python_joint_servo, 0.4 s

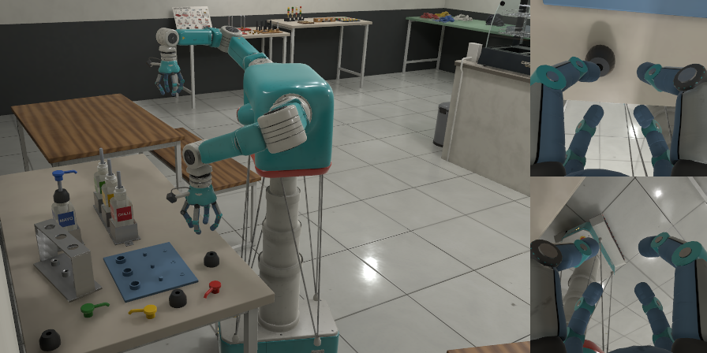R joints 84 94 -69 108 -72 94 13, 399 -423 297, -1 0 -100, -93 -36 1, 49, tips 0 -31 123, 31 0 123, 0 31 123, -31 0 123. L joints 68 98 -86 134 -95 65 31, 304 394 115, 0 1 -100, 94 -34 0, 46, tips 0 30 123, 30 0 123, 0 -30 123, -30 0 123. Torso joints 442. Base. Camera 331 1715 825, -14 -91 -39, -99 14 2
right.servo_j([1.468, 1.638, -1.207, 1.887, -1.264, 1.649, 0.228])
right.gripper.move(0.049)
right.move_thumb(0.000, -0.031, 0.123)
right.move_index(0.031, 0.000, 0.123)
right.move_middle(0.000, 0.031, 0.123)
right.move_ring(-0.031, 0.000, 0.123)
left.servo_j([1.190, 1.714, -1.505, 2.333, -1.662, 1.141, 0.547])
left.gripper.move(0.046)
left.move_thumb(0.000, 0.030, 0.123)
left.move_index(0.030, 0.000, 0.123)
left.move_middle(0.000, -0.030, 0.123)
left.move_ring(-0.030, 0.000, 0.123)
torso.move(0.442)
base.move(0.000, 0.000, 0.000)

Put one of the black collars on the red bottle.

right.servo_j([1.468, 1.638, -1.208, 1.886, -1.265, 1.649, 0.227])
left.servo_j([1.042, 1.718, -1.569, 2.323, -1.834, 1.006, 0.742])
left.gripper.move(0.058)
left.move_thumb(0.000, 0.036, 0.123)
left.move_index(0.036, 0.000, 0.123)
left.move_middle(0.000, -0.035, 0.123)
left.move_ring(-0.036, 0.000, 0.123)
